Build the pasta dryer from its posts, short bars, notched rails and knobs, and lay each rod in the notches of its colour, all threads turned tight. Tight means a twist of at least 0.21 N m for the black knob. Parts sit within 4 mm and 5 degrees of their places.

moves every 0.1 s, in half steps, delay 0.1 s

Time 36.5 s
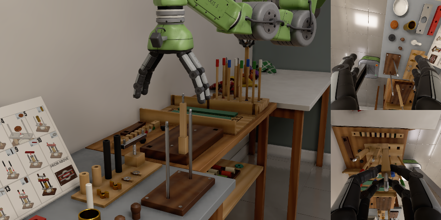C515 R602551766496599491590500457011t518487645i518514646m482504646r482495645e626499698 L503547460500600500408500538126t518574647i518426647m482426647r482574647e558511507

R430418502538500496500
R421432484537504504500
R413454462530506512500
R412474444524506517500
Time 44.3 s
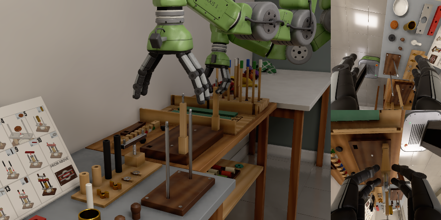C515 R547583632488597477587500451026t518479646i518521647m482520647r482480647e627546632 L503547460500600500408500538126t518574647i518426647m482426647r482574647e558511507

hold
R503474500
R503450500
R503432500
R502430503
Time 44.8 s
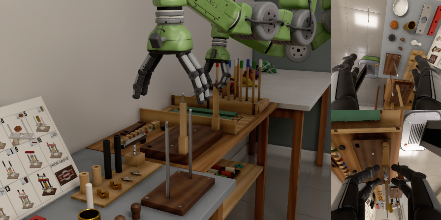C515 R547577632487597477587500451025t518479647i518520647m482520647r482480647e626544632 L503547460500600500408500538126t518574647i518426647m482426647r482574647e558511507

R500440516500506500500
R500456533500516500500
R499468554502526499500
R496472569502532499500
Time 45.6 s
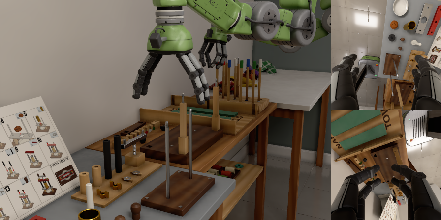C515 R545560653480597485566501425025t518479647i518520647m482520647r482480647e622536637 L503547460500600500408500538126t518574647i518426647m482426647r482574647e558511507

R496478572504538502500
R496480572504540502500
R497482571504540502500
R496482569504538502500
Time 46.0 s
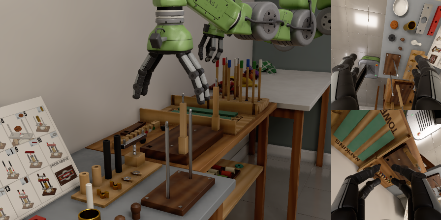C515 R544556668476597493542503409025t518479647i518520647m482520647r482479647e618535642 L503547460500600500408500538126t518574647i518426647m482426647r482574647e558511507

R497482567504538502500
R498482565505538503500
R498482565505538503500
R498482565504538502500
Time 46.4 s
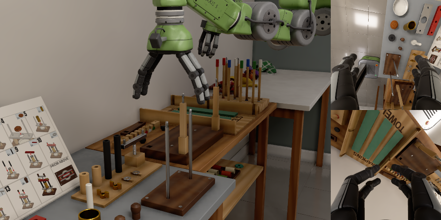C515 R543552682474597502515506401025t518479647i518520647m482520647r482479647e615534647 L503547460500600500408500538126t518574647i518426647m482426647r482574647e558511507

R500482564504538502500
R498484562505538503500i500501500m500501500
R498484562505538503500
R500484561505538503500
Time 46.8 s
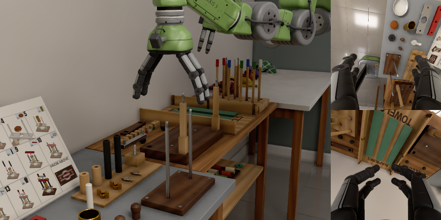C515 R542549696474596512487509401025t518479647i518521647m482521647r482479647e611533652 L503547460500600500408500538126t518574647i518426647m482426647r482574647e558511507

R503484562505538503500
R504484563505538503500
R504486560505538503500
R509488559505538503500
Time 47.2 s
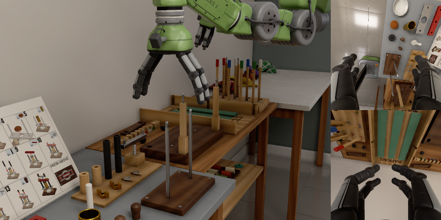C515 R542546710477595522460512409026t518479647i518521647m482521647r482479647e607531658 L503547460500600500408500538126t518574647i518426647m482426647r482574647e558511507

R512488560504538505500
R514490560504538505500
R518494558505538503500
R520498558505538503500
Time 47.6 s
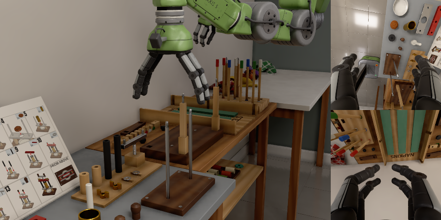C515 R544544722482594530436512424026t518479647i518521647m482521647r482479647e604530663 L503547460500600500408500538126t518574647i518426647m482426647r482574647e558511507

R523500558505538503500
R526502559505538503500t500499500r500499500
R529506559505538506500
R532508559505538506500
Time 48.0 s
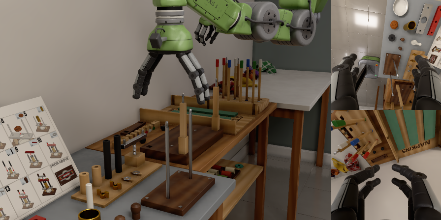C515 R548544735490592537417513446026t518479647i518521647m482521647r482479647e603528667 L503547460500600500408500538126t518574647i518426647m482426647r482574647e558511507

R535508557504538505500
R538510554504538505500
R539512556505538503500
R540512557505538503500
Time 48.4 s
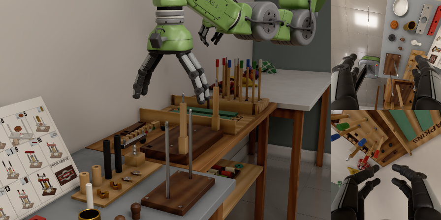C515 R555547747498591542405511471027t518478647i518521647m482521647r482478647e603528672 L503547460500600500408500538126t518574647i518426647m482426647r482574647e558511507

R543512558505538506500
R545514556505538506500
R545516556504538505500
R546514558504538505500
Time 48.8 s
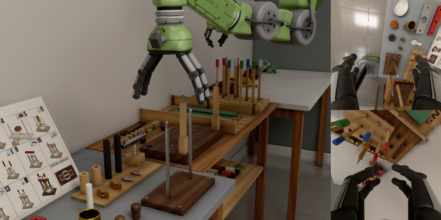C515 R564550759507590544400508499027t518478647i518521647m482521647r482478647e605527678 L503547460500600500408500538126t518574647i518426647m482426647r482574647e558511507

R547516560503538508500
R548516561503538508500
R550516560504536505500
R549518558504534505500
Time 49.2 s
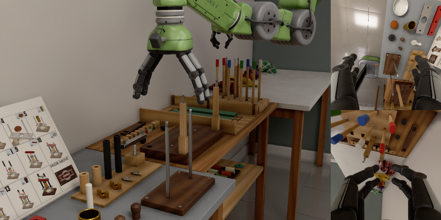C515 R574553772515589542404504527027t518478647i518521647m482521647r482478647e606523685 L503547460500600500408500538126t518574647i518426647m482426647r482574647e558511507

R543516550504530505500
R535514538504522505500
R521520519502512503500
R509526505
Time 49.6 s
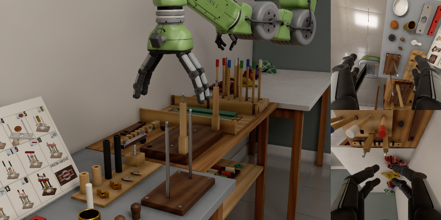C515 R582557782521589540411500546027t518478647i518521647m482521647r482478647e608517691 L503547460500600500408500538126t518574647i518426647m482426647r482574647e558511507

R503518500
R502508499
Re498486501
hold
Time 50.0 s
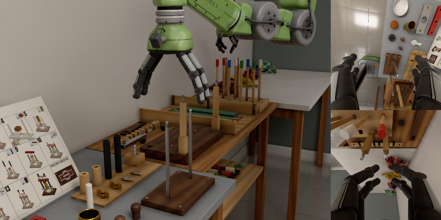C515 R582561782521589540411500546027t518478647i518521647m482521647r482478647e609517692 L503547460500600500408500538126t518574647i518426647m482426647r482574647e558511507

hold
hold
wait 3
R502498496
hold
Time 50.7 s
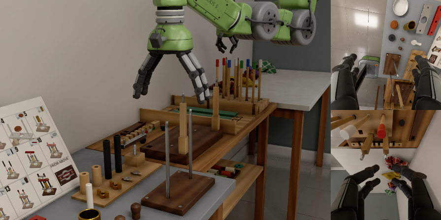C515 R582561782521589540411500546027t518478647i518521647m482521647r482478647e609517692 L503547460500600500408500538126t518574647i518426647m482426647r482574647e558511507

hold
hold
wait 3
R502518499
R500538500
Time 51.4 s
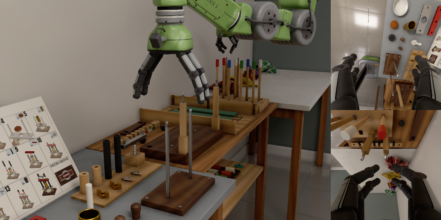C515 R582561782521589540411500546027t518478647i518521647m482521647r482478647e609517691 L503547460500600500408500538126t518574647i518426647m482426647r482574647e558511507

R500558500498502501500
R500564500
R502558499
R502546499
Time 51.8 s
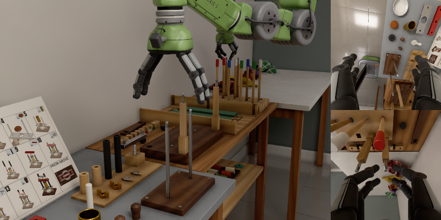C515 R582572782521589539412500547027t518478647i518521647m482521647r482478647e609518691 L503547460500600500408500538126t518574647i518426647m482426647r482574647e558511507

R503536498
R503528498
R502514499
R502504499
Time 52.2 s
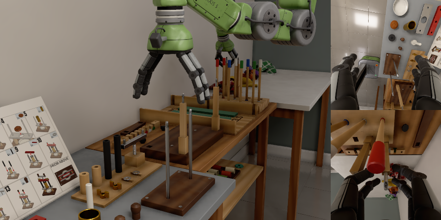C515 R582580782521589540412500547027t518478647i518521647m482521647r482478647e609519691 L503547460500600500408500538126t518574647i518426647m482426647r482574647e558511507

hold
Rt500503500i500497500m500497500r500503500
Rt500505500i500495500m500494500r500506500
Rt500505500i500495500
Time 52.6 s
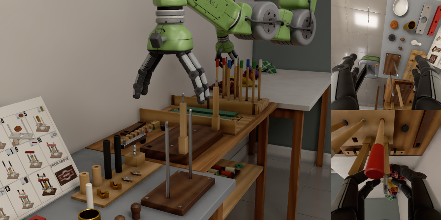C515 R582581782521589540412500547024t518480647i518520647m482520647r482480647e609519691 L503547460500600500408500538126t518574647i518426647m482426647r482574647e558511507

Rt500505500i500495500m500494500r500506500
Rt500505500i500495500m500494500r500506500
Rt500501500i500498500m500494500r500506500
Rt500499500i500499500m500494500r500506500
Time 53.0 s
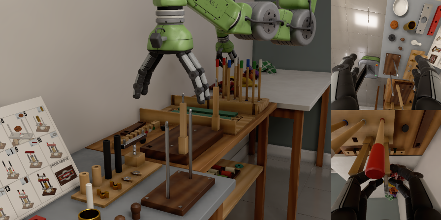C515 R582581782521589540412500547015t518485647i518516647m482513647r482487647e609519691 L503547460500600500408500538126t518574647i518426647m482426647r482574647e558511507

Rm500494499r500506499
Rm500494499r500506499
Rt500507497i500490496m500492496r500508496
Rt500519492i500473487m500478487r500523487
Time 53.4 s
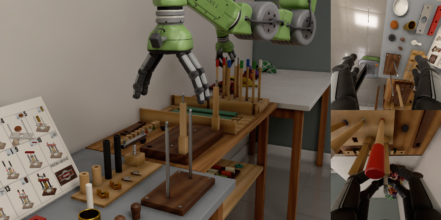C515 R582581782521589540412500547015t518484647i518515647m482506646r482493646e609519691 L503547460500600500408500538126t518574647i518426647m482426647r482574647e558511507

Rt500528485i500461476m500465475r500535475
Rt500530483i500458472m500463472r500537472
hold
hold
R504474499
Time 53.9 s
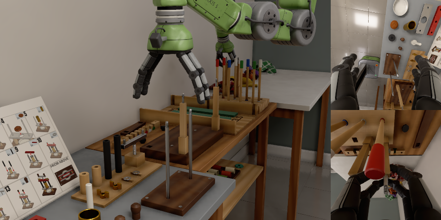C515 R582581782521589540412500547011t518486646i518514646m482504645r482495645e609519691 L503547460500600500408500538126t518574647i518426647m482426647r482574647e558511507

R504448499
R503426500
R500422497
R498434497500498500500
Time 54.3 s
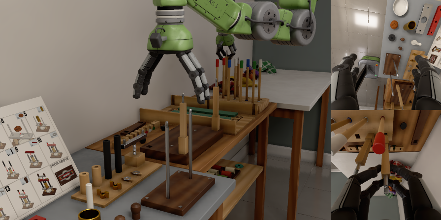C515 R582570782521589540412499547011t518486646i518514646m482504645r482495645e609519691 L503547460500600500408500538126t518574647i518426647m482426647r482574647e558511507

R491456492500496500500
R474476480500492500500
R454490468503486500500
R436496451504478502500
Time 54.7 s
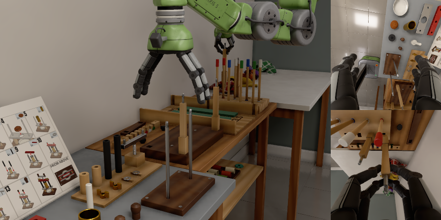C515 R578562779519589541410499543011t518486646i518514646m482504645r482495645e608518690 L503547460500600500408500538126t518574647i518426647m482426647r482574647e558511507

R425496437504474502500
R423494426505470503500
R427494418505470503500
R435494409504470502500
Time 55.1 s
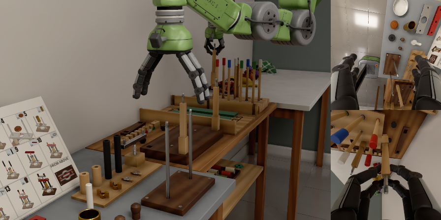C515 R561561766508588547403496524011t518486646i518514646m482504645r482495645e604526681 L503547460500600500408500538126t518574647i518426647m482426647r482574647e558511507

R441494406504468502500
R449496403504468502500
R453496399504470502500
R458496398503470500500
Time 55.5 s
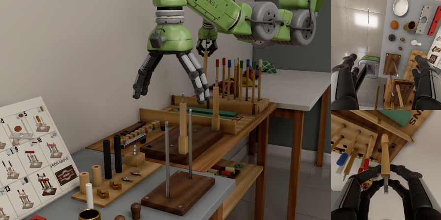C515 R548560746496586551400494501011t518486646i518514646m482504645r482495645e604535668 L503547460500600500408500538126t518574647i518426647m482426647r482574647e558511507

R461496396503470500500
R462498395503470500500
R465498395503470500500
R466498396503470500500
